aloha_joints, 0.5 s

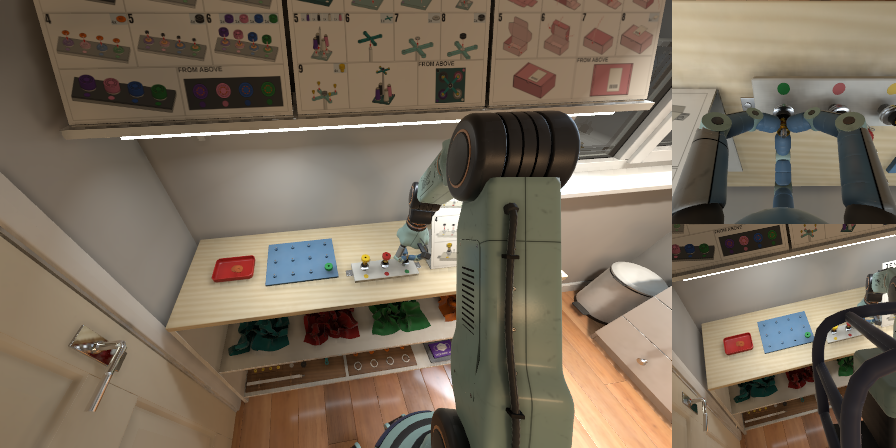R joints 31 30 103 6 41 -79, 416 -255 50, 1 0 -100, 73 68 1, 10, tips 0 -13 132, 11 6 132, -11 5 132. Torso joints 288. Base. Head -25 42. Camera 48 175 666, 67 -31 -67, -42 -91 0
[0.539, 0.515, 1.800, 0.107, 0.717, -1.370, 0.07, 0.000, -0.013, 0.132, 0.011, 0.006, 0.132, -0.011, 0.005, 0.132, 0.288, 0.000, 0.000, 0.000, -0.435, 0.732]

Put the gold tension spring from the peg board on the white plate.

[0.538, 0.524, 1.801, 0.108, 0.706, -1.371, 0.00, 0.000, -0.011, 0.131, 0.009, 0.004, 0.130, -0.009, 0.005, 0.131, 0.288, 0.000, 0.000, 0.000, -0.435, 0.732]
